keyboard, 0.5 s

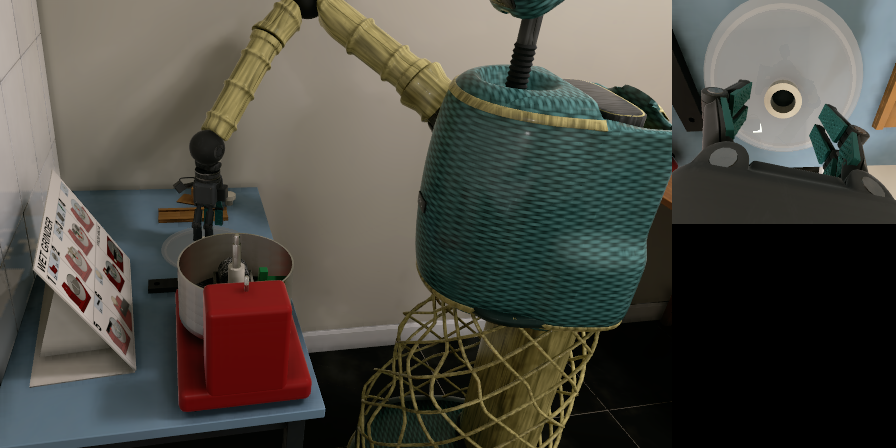R -265 793 1383, 1 100 0, 9 0 100, 86. Base. Camera 861, 5 47 88, 100 -9 0

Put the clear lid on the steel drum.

> a1 f25 s1
